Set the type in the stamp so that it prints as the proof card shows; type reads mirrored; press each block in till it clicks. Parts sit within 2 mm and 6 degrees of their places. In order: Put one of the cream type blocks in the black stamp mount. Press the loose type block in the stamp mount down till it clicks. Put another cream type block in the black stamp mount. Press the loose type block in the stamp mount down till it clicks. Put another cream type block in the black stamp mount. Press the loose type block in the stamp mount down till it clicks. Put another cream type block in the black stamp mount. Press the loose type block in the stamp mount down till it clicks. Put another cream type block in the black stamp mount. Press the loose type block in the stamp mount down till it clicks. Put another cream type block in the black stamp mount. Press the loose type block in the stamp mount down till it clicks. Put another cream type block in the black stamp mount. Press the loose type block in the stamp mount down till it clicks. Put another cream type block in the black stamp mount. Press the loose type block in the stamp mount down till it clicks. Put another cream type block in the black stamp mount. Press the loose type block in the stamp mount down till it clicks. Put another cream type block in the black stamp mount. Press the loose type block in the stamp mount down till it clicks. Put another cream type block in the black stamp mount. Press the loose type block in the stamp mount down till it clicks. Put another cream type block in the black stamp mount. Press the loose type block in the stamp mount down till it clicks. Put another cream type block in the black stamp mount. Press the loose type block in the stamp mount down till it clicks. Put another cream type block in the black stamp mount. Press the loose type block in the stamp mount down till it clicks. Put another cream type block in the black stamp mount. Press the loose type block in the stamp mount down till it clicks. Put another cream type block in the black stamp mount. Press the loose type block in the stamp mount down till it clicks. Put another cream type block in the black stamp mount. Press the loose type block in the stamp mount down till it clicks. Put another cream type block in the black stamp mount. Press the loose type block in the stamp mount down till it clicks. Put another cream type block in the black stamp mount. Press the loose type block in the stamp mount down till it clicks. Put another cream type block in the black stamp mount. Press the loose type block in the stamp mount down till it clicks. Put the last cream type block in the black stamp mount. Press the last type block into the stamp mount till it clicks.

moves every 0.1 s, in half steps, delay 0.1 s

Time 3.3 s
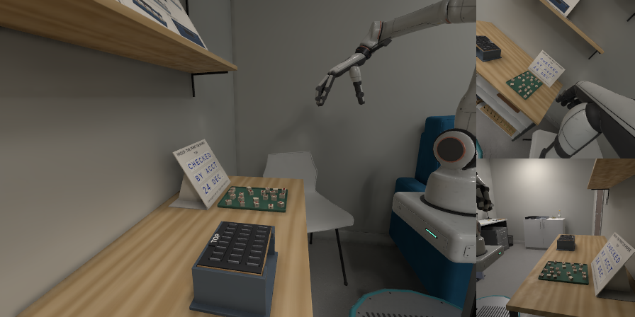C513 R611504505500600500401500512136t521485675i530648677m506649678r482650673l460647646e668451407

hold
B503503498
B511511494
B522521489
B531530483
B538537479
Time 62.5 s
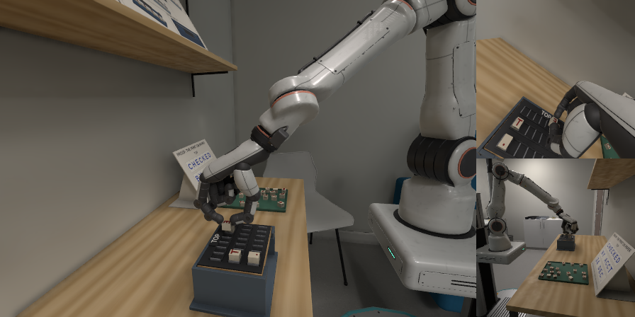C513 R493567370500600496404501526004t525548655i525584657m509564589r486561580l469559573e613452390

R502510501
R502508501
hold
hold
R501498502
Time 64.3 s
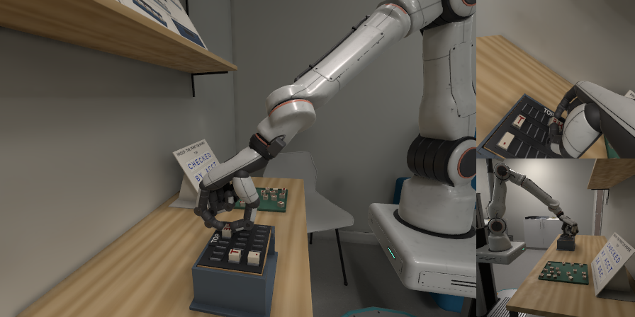C513 R493570370500600496404501526004t525548655i526583657m509564589r486561580l469559573e611452389

R502494501t500498500i500502500
R504488499506500507500t500498500
R506484498512500513500t500504500i500496500m500498516r500496514l501496512
R505488497509500510500t500507500i500495500
R502492499i501495500
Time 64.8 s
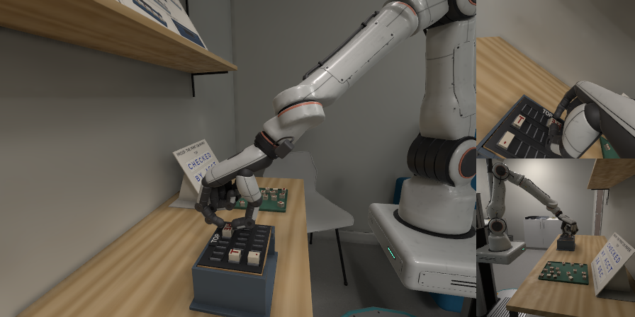C513 R493568370494600502404494526000t525550655i526582657m509561602r486557591l470555583e614452389

Rt500504500i501494500
R502500501t500503500
R502502501t500504499i500495499
R502504501t500504499
R501504502t500504500i500498500
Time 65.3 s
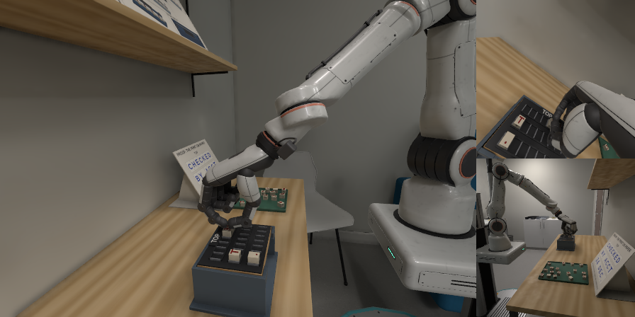C513 R493568370494600502404494526000t525556655i526575657m509562605r486557594l470555585e614452389

R501506502t500502499i500497499r500500499l501501499
R502512501m500500497r500501497l501501497
R502518501i501496498m500500495r500500496l501500496
R504522501t500503499i501496499r500500496l500500496
R505526503t501506498i501494498m500500495r500500496l500501497
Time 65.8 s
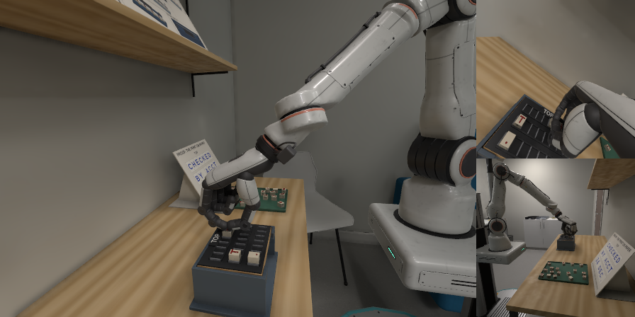C513 R492570370493600502404493526000t524557653i527574655m509562600r486557590l470556581e613452389

Rt501507498i501493498m500500496r500500496l501501497
Ri501493498m500500496r500501496l501501497
Rm500500496r500501496l500501497
Rm500500496r500501496l500501497
R504522501m500500496r499501496l500501497
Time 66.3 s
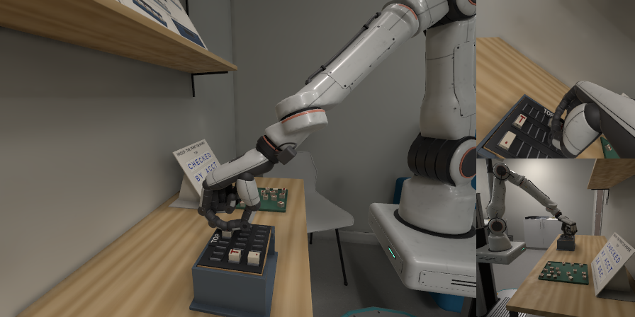C513 R492570370493600501404493526000t524557653i527574655m509562593r486558583l470558575e613452389

R504510501m500501496r499501497l500501497
R505498503
R504492507m500502498r500502499l500501499
R504486514m500501499
R504482532500502500500t501507497i501493496r500502499
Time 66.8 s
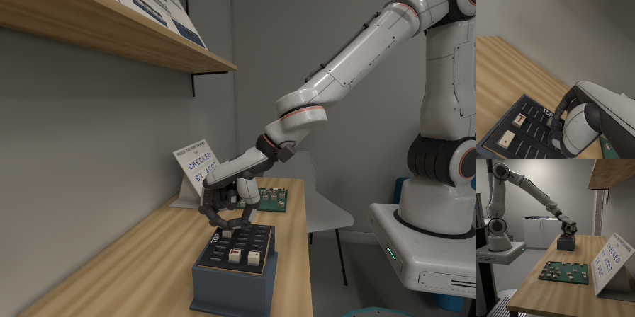C513 R493568371494600502404494526000t524557654i527573657m509564589r486560580l469559572e614452390

R509480556500508500500
R513486588500516500500t501502498i501498498m500500503r500500502l501499502
R517490609500526500500t500494500i499508499m500497509r500499505l501498505
R520498621500538500500t500488501i498514500m499498510r500497512l502496508
R519502625502548499500t500489501i498513501l501497509
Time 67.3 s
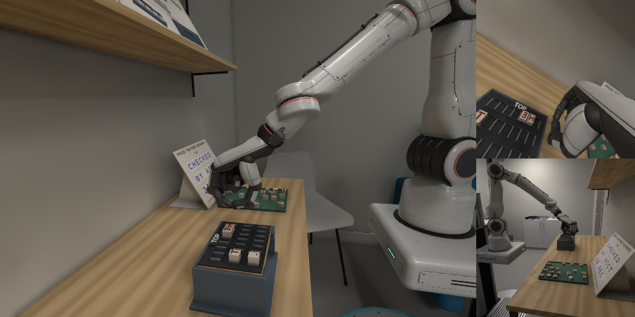C513 R497566395494600502411494545000t524551654i526581656m509561597r486558586l470557578e620451393

R519510625502552499500m500500503r500499506
R519514625504554499500m500500503r500500503
R519518625504554499500m500500503l500500502
R519522623504552499500m500500503l500500501
R520532619504552499500m500500503
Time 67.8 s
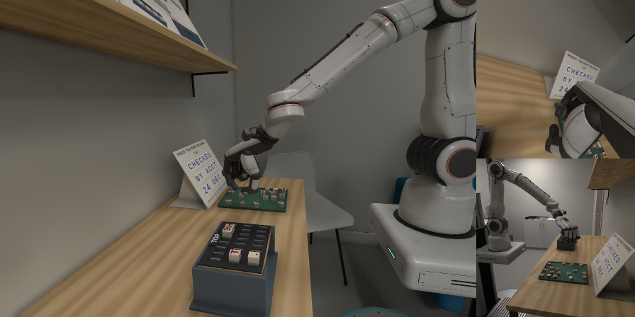C513 R502570428496600503442495581009t524545655i525589657m509561602r486557594l470555585e614451395

R518538613504552499500m500500503
R514544600504548499500
R512546575504540499500
R509542547506530498500
R504534524506520500500
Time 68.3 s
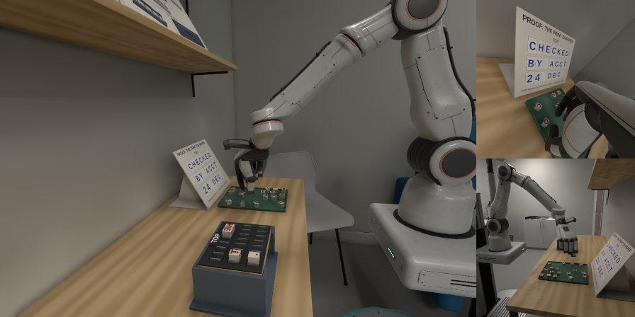C513 R506581452499600505478495597009t524545655i525589657m509561605r486557594l470555585e599456400

R500522508504510501500
R501510502
R502504499
hold
hold
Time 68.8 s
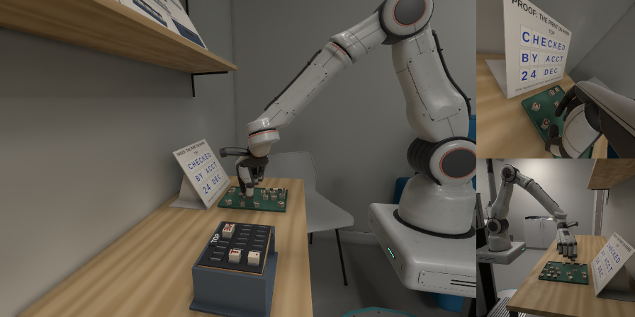C513 R506585453499600507482493598009t524545655i525589657m509561605r486557594l470555585e595457400

hold
R496506499500502500500
R492514500
R490520501500502500500
R494522500
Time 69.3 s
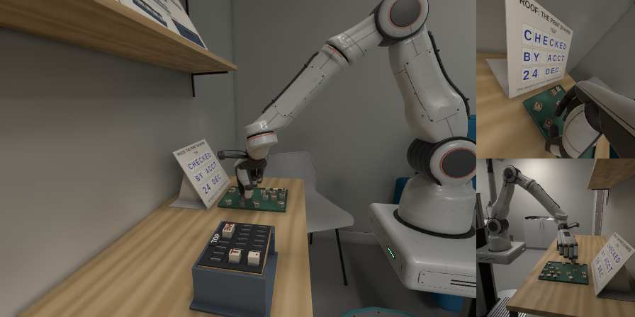C513 R504587453499600507483493598009t524545655i525589657m509561605r486557594l470555585e592458401

R496520499
R500516500
R502510499
R504506499
R502502499
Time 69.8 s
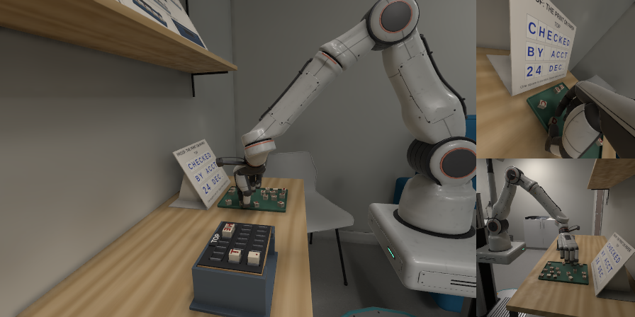C513 R503592453499600507484493598009t524545655i525589657m509561605r486557594l470555585e589460401

hold
hold
Rt500505500i501495500
hold
Ri500495500
Rt500498499i500499499
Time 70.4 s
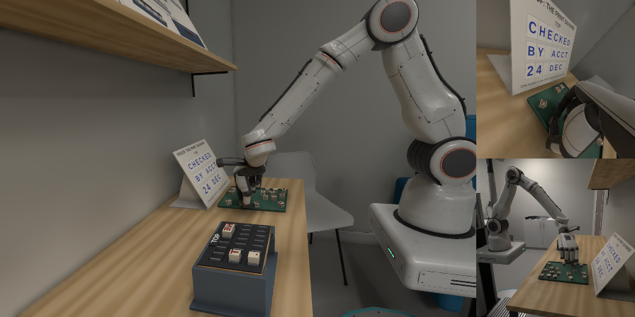C513 R503592453499600507484493598004t524548655i525585657m509561605r486557594l470555585e589460401

Rt500501498i500497498m500501499r500500499l500501499
Rt500502498i500496498m500500496r500500496l501501497
Rt500504499m500500495l501501496
Rm500500496r500500496l501501496
Rm500500496r500501497l500501497
Rt501504499r499501497
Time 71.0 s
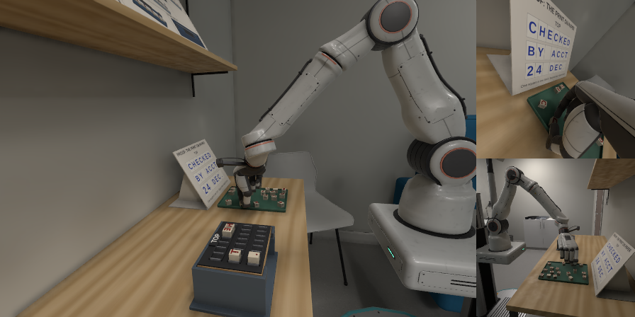C513 R503592453499600507484493598003t524548654i525584656m509562599r486558588l470557579e589460401

Ri501496499l500500499
R502494499m500501499
R502486499
R503472495500502500500
R503454487500506500500
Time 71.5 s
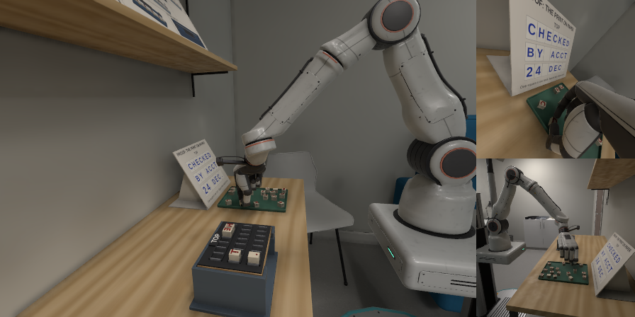C513 R504589452499600507484493598004t524548655i526584657m509562597r485558587l469557578e590459401

R503436466500518500500
R504424439500532500500
R506426414499546498500
R508442400499560498500
R508456390497570497500
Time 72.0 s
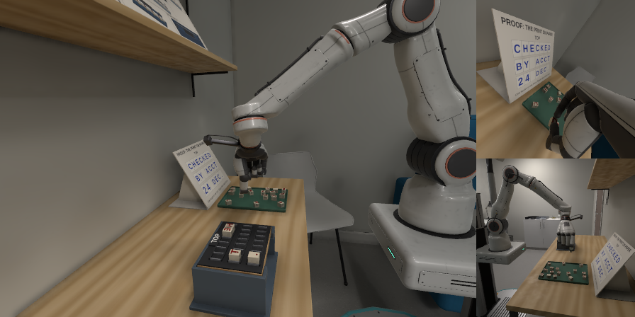C513 R505571434500600508519492598004t524548655i526584657m509562597r485558587l469557578e593458394

R509466381497574497500
R509470373497578497500
R509478371497578497500
R507484374495578497500
R509488373495580497500
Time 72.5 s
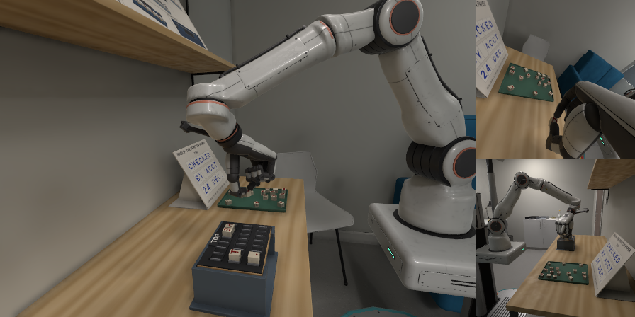C513 R507563400504600506579493561004t524548655i526584657m509562597r485558587l469557578e577467386

R510492375495578497500t501505498i501495497m500500499r500501498l501500498
R509498373496578499500t501506498i501494497m500500498r500501497
R509502380496576499500m500500497r500501497l500501497
R508504398494566500500t501507497i501493497m500501497r500501497
R506504422494554502500t501508497m500501497r500501497l500501498
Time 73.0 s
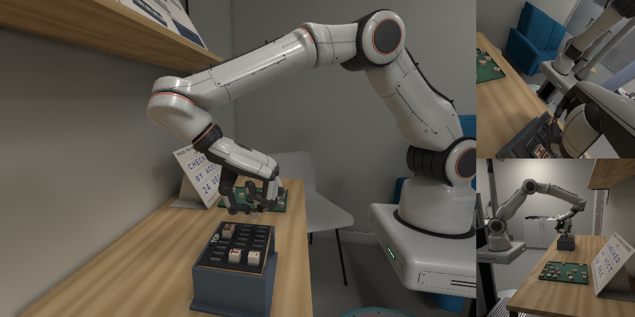C513 R508563367507600502600493495004t525548655i526584657m509563593r486559583l469558575e568474381

R506506445494540502500i501492497m500501497r500501497l500501498
R505508464494526502500
R504506482
R503504495i501492496m500500498r500501499l501500499
hold
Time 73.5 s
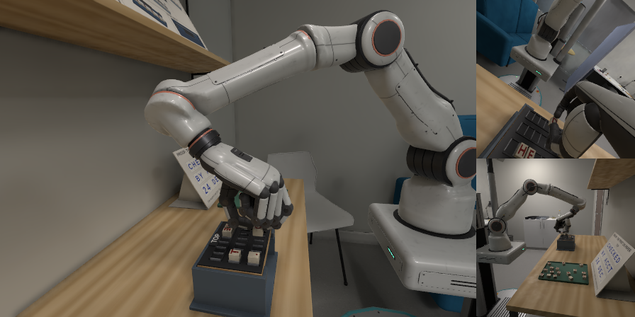C513 R509564358507600499597493475004t525548655i525583657m509564590r486560580l469559573e569474381

hold
hold
hold
hold
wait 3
R504504501504498501500
